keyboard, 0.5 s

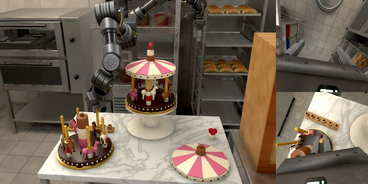R -203 576 1117, -25 86 44, 87 0 50, 11. L 378 392 1763, 0 100 0, -1 0 100, 110. Base. Camera 755, -1 40 92, 100 2 0

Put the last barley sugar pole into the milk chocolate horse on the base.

R> f15 x3
